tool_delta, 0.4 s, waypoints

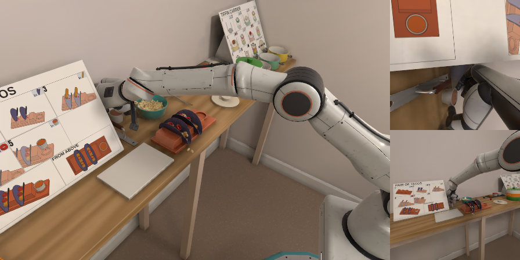R -231 600 864, 6 77 64, -100 0 9, 32, tips 22 29 161, 22 103 162, 9 62 105, -14 57 94, -30 55 85. Base. Camera 1491, 6 60 79, 100 -9 0

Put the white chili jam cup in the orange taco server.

R507500507500500500496t500503500i501495499m500500495r500500496l500500497
